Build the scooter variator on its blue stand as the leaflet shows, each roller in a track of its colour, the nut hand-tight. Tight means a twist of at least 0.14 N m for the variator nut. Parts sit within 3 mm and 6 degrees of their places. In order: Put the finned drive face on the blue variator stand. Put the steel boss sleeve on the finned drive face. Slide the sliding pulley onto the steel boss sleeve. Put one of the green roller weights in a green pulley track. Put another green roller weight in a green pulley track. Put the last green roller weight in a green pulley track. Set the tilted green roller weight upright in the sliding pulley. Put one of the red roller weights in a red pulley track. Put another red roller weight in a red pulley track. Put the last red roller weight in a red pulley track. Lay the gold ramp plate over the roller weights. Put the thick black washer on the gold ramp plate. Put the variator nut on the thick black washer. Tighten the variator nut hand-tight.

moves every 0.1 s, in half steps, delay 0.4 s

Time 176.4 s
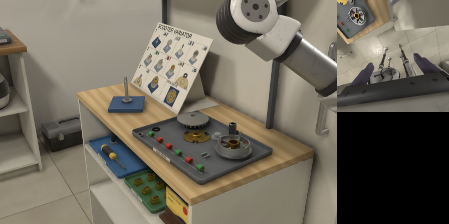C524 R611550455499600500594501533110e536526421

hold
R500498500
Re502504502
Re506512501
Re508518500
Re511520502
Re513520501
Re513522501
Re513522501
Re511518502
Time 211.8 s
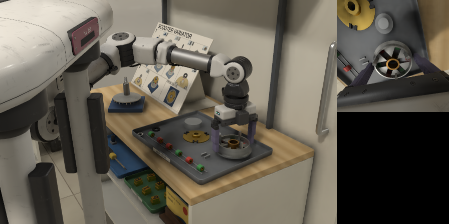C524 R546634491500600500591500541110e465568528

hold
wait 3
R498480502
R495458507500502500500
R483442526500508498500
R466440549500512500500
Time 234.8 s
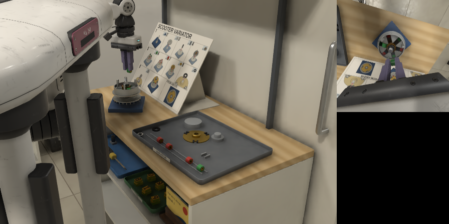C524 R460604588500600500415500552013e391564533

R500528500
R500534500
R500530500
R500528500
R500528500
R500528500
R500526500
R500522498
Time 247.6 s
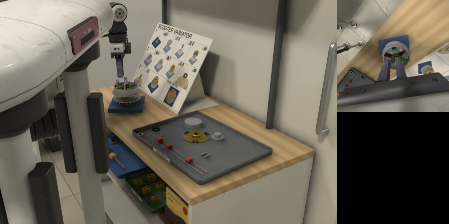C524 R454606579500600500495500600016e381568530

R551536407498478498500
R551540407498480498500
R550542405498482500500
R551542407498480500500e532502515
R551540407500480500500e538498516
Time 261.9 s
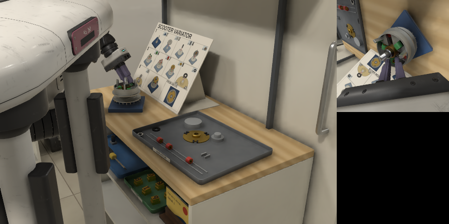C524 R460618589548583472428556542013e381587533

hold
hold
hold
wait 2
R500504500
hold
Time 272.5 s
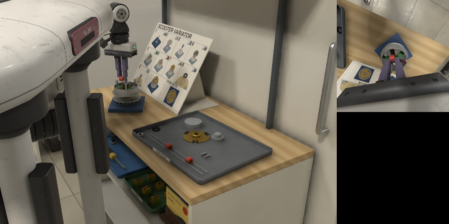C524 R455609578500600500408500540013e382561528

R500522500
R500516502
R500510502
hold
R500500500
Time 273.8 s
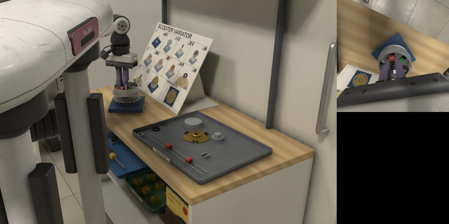C524 R455618578500600500408500540013e381565529

R523440456500514500500
R535476428500516500500
R545512410498518500500
R548526405498518500500
R548530405500518500500
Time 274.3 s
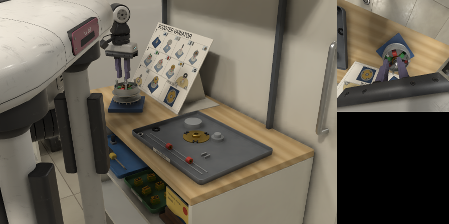C524 R457606576500600500410500543023e382560527

R547532407500516500500
R547534407498516500500
R549534407498516500500e529510518
R549534407500516498500
R547532407500516498500
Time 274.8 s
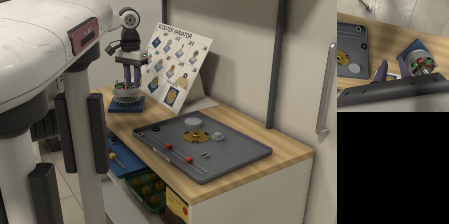C524 R468610553500600501418499557030e382558527

R547532407498516500500
R547532407498516500500
R547534407500518500500
R547534407500518500500
R547532407500516500500
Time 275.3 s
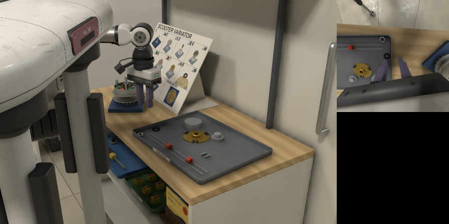C524 R480618529500600500427500568030e389559531

R544530412498514498500
R537526428498512498500
R525518449500510500500
R516510470500506500500
R507504486
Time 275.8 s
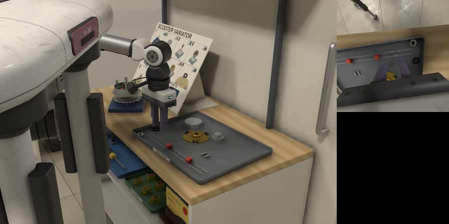C524 R493627506499600501437499578030e407558535

hold
hold
hold
hold
hold
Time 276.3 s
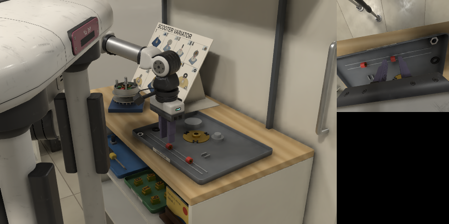C524 R498630496500600500442500582030e418558536

hold
R500512500
R500522498e505514505
R500526498e506518507
R502522500
R500514500
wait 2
R500498500500500500477
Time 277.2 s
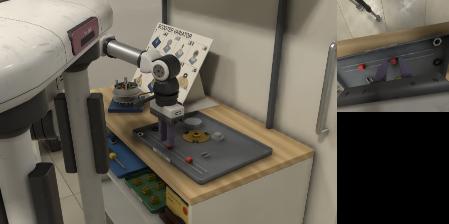C524 R498633496500600500442500582030e419561537

hold
hold
hold
hold
hold
hold
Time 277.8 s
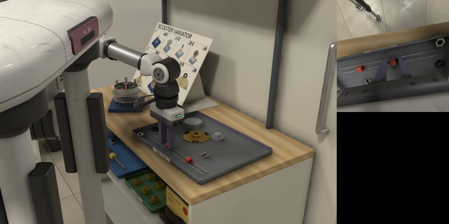C524 R498635496500600500442500582030e419561538

hold
R498478502500504500500
R496456509500506500500
R486442538500510500500
R473442570500514500500
R464450592500516500500
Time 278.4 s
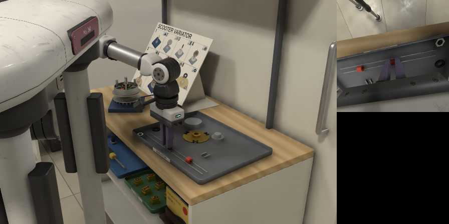C524 R498635496500600500442500582013e419561538

R459460600500516500500
R460466603500516500500
R460466603502516500500
R458466604502516500500
R458468604502516502500
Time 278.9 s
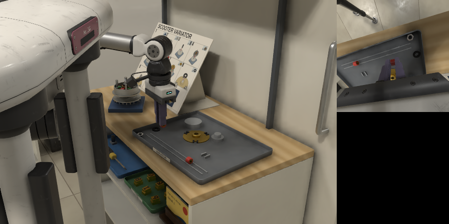C524 R492621511500600500452500588013e407559536

R460468603500516502500
R460466603500516500500
R460468603502514500500
R458470606502514500500
R458474606502516502500
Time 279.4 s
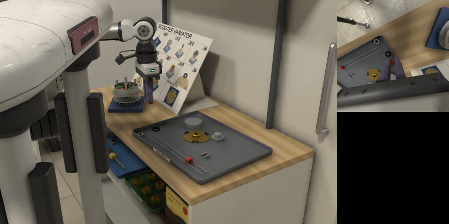C524 R481613537500600500465500594013e392563533

R458480606502518500500
R460488603502518500500
R462494597502516502500
R472498574502512502500
R483500551
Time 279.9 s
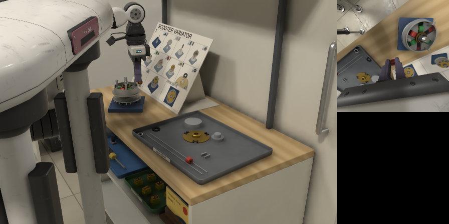C524 R470605564500600499478501598013e388564532

R492500527
R498500509500502500500
R500500500
hold
hold
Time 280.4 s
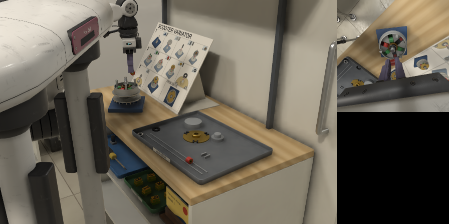C524 R462604583500600500488500599013e390566533

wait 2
R500514500
R500528500
R500536500
R502532500
R500530500
R500528500
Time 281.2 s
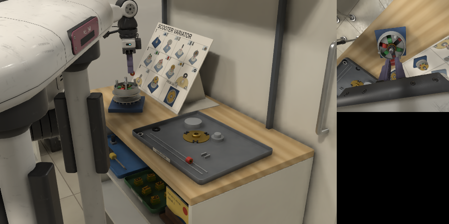C524 R462606584500600500489500599013e391566533

R500528500
R500526500
R500522500
R498516500
hold
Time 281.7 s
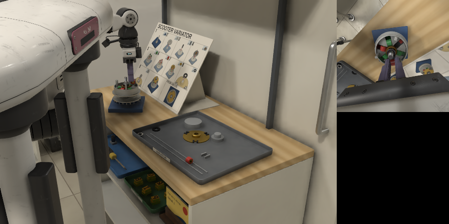C524 R462614584500600500489500599013e389570534

R500504500
hold
hold
hold
R500500500500500500510
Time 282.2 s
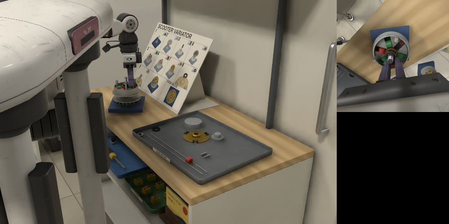C524 R462618584500600500489500599013e388573534

R500500500500500500503
R500488500
R500468500
R503444493500496500517
R509428477500492500500e509470496
R522440454500490500500
R537478426500488500500
R545510408500486500500
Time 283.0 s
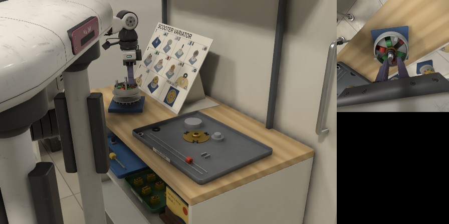C524 R462614584500600500489500599023e389571534

R547522401498488500500
R547524401498490500500
R549526401498488500500
R547526401500488500500
R548526403500488500500
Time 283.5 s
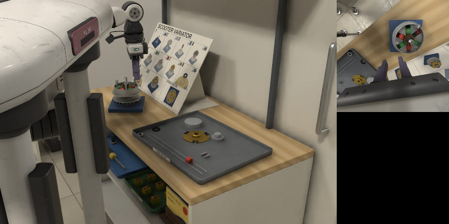C524 R470606567500600500479500598030e389566533

R548526403498488500500
R548526403498486500500
R548526403498486498500
R548526403500488498500
R547526401500488500500e560498513
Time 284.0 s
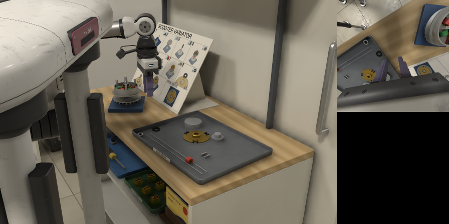C524 R483613542500600501469499595030e393564534

R547526401498488500500e568496511
R548526403498488500500
R548524403500488500500
R547524401500488498500
R546526403498486498500e591514502
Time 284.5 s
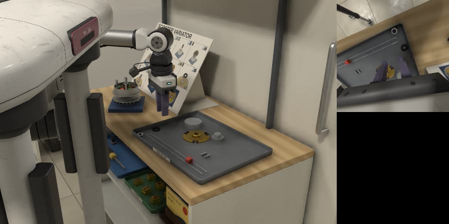C524 R495619517500600501458499591030e405562536

R544524406498488500500e597532503
R543524410498488500500e597526494
R538520424500490500500
R528514442500492498500
R515508466
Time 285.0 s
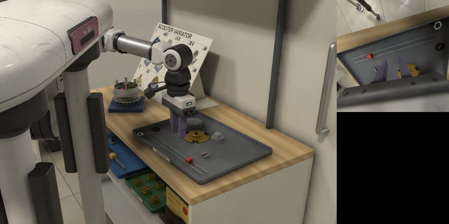C524 R507626492500600500448500585030e427560537

R505504487
hold
R500500500500500500500
hold
hold
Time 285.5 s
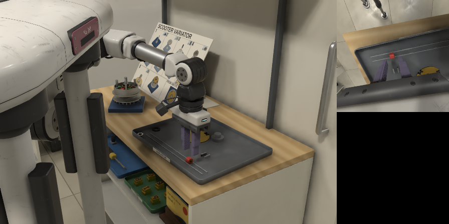C524 R514630477500600500442500582030e445563535

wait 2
R502510502
R502522502
R502528502
R500524500
hold
R500504500
hold
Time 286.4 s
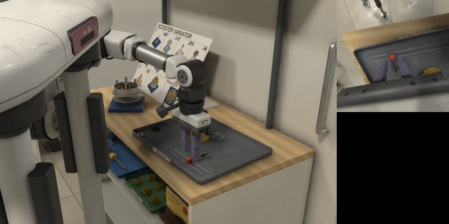C524 R515632478500600500442500582030e446564535

R500500500500500500477
R500500500
hold
hold
hold
hold
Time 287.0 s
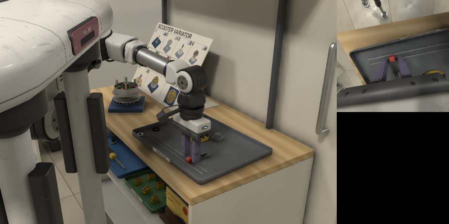C524 R515635478500600500442500582030e446565535

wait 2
R498478502500504500500
R496458509500512500500
R481446533500524500500
R465448561500534500500
R454458584500536500500
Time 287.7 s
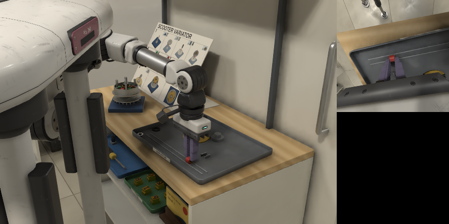C524 R515635478500600500443500582013e446565535

R449468593500536500500
R448476596500536502500
R448476596502536502500e410530510
R448476598502538500500e415528503
R446476598500538500500
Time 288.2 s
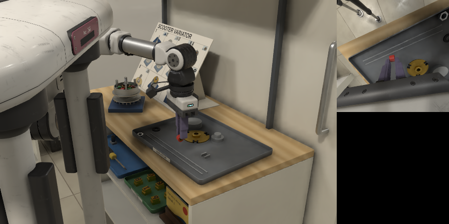C524 R507623491500600500464500593013e433563537

R446476596500538502500
R448476596502538502500
R448478596502538500500e434488482
R448476596502538500500e438482479
R448476596502538500500e446476477
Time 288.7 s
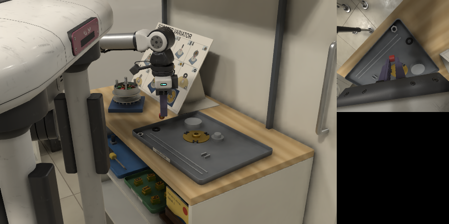C524 R494616516500600499496501600013e409570539

R450476595502538500500e454478478
R448476598502534500500e465488483
R448476596500534502500e473496488
R448478596500534502500e478480484
R448480598502538500500e482478486
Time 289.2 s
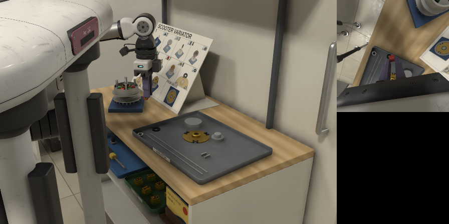C524 R480610540500600500530500595013e393569535

R448484596502542500500e488498494
R446490596502546500500
R449496593502540502500
R454500586502532502500e507498503
R466500567502522502500e508482498
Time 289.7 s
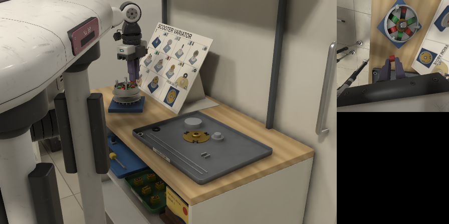C524 R466605565500600499558500581013e386564531

R476500547502516500500e505484497
R489500523
hold
hold
hold
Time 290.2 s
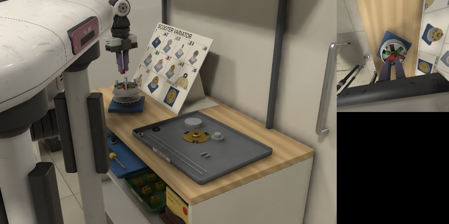C524 R455604586500600500579500562013e386565531

hold
R500500500
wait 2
R500514500
R502528500
R502536498
R500532498
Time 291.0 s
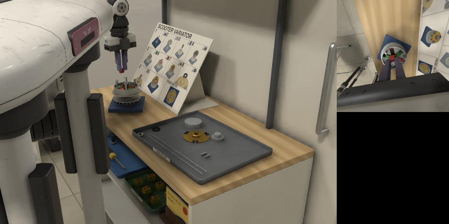C524 R454604588500600500580500560013e386564531

R500530500
R500528500
R500528500
R500526500
R500522500
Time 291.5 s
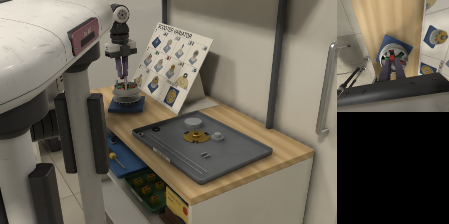C524 R454611587500600500580500560013e385567531

R500516500
R500510500
hold
hold
R502500500500500500510
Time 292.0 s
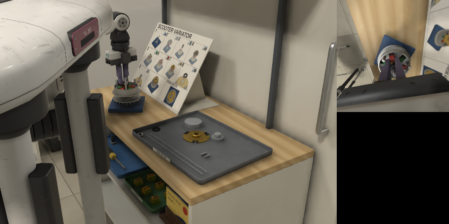C524 R454617587500600500580500560013e384570532

R502500500500500500503
R500496500
R500478500
R502456498500502500520
R515436484500504500500
R530430469500506500500
R551454443500506500500
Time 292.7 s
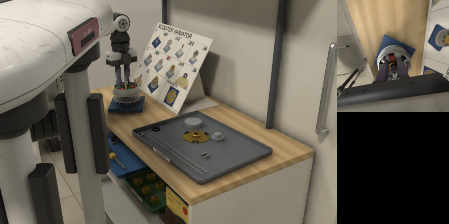C524 R454617587500600500580500560023e384571532

R568486427500506500500
R576510417500508500500
R576518417500508500500
R574524418498508500500
R574532420498508500500
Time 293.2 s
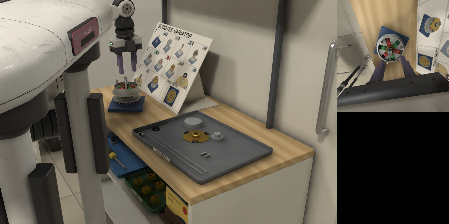C524 R462604579500600500583500556043e387564531

R575538422498508500500
R573538422500506500500
R573538422500506498500
R571540422500506498500
R573540422498508500500
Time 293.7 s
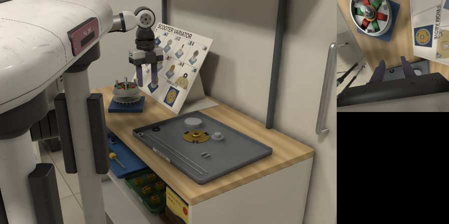C524 R481610558500600500586500550043e394564534

R573540422498508500500
R572538420500508498500
R571538422500506498500
R569536425500506500500
R564536430500506500500
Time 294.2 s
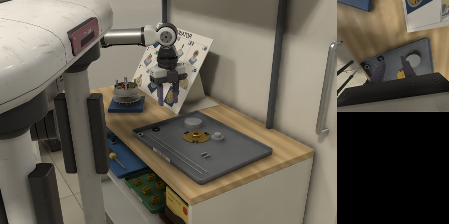C524 R500620538499600500589501545043e408566538

R549526446
R533518464500504498500
R517508484
hold
R500500500
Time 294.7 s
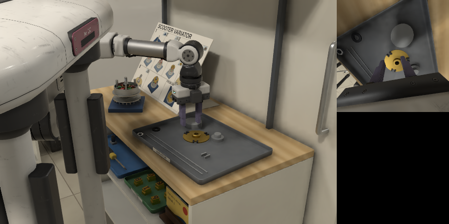C524 R517630519500600500592500540043e428568539

hold
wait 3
R500512500
R502526500
R502530500
R500524502
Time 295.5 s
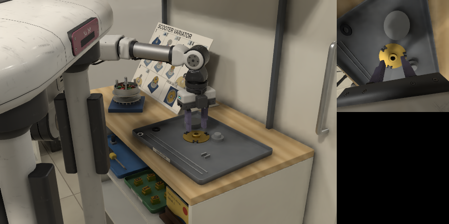C524 R520631516500600500592500539043e433569539

R500514500
hold
hold
R500500500500500502474
hold
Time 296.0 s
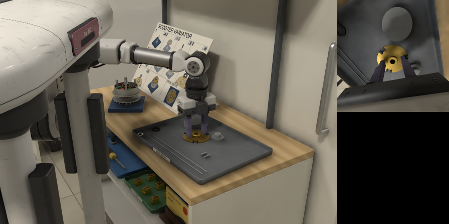C524 R521637516500600500592500539043e434572539

hold
hold
hold
hold
hold
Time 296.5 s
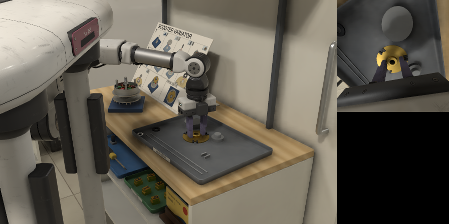C524 R521637516499600500592500539028e434572539

hold
R498478502
R496456509500498498500
R485440532500494498500
R471438560500492500500
R459446583500492500500
R454460595500494500500
R453468599500494500500
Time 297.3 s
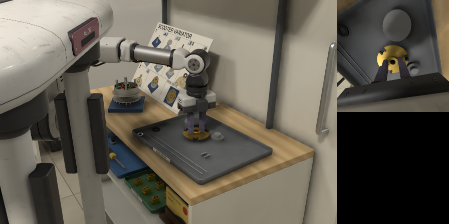C524 R520633517500600500592500539027e433570539

R453468599500492502500
R455468598500492502500
R454468597502492500500
R453470599502492500500
R453470599502492500500
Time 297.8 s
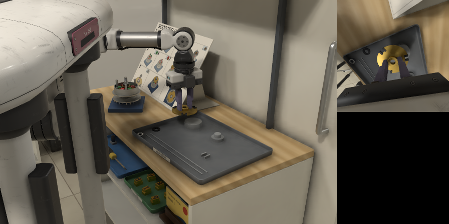C524 R510621537500600500589500545027e420566539

R455470598500492500500
R452470597500492500500
R453472599500492500500
R453474599502492500500
R456476594502492502500
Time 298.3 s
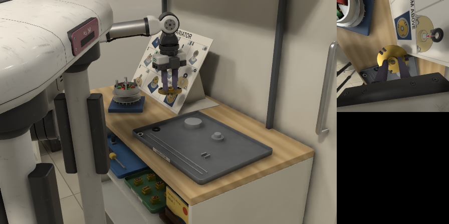C524 R498613562500600500586500551027e412565538

R458480587502494502500
R468486569502496500500
R478492546502496500500
R489496523
hold
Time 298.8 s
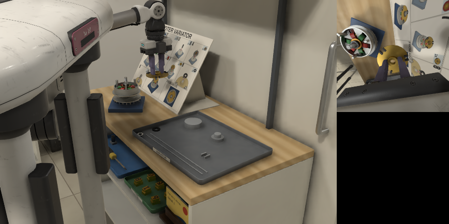C524 R486606587500600499582500557027e413564538

hold
hold
hold
hold
hold
